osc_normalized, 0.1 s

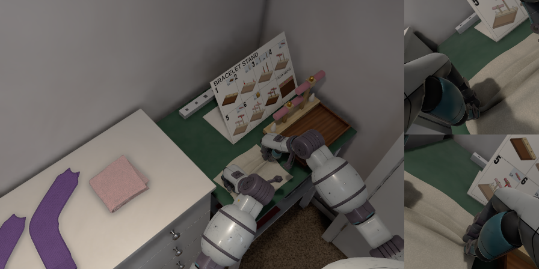R 732 -178 28, 3 1 -100, 88 47 3, 0, tips 21 48 154, 31 64 155, 6 63 154. L 639 -3 29, 4 2 -100, -94 -34 -4, 0, tips 22 -49 154, 30 -66 156, 6 -64 154. Base. Camera 52 279 1364, 53 -14 -83, -26 -97 0

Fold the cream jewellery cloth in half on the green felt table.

[-0.001, 0.002, 0.021, 0.000, 0.000, 0.000, 1.00, 0.000, 0.000, 0.000, 0.000, 0.000, 0.000, 0.000, 0.000, 0.000, 0.002, -0.001, 0.021, 0.000, 0.000, 0.000, 1.00, 0.000, 0.000, 0.000, 0.000, 0.000, 0.000, 0.000, 0.000, 0.000, 0.000, 0.000, 0.000]
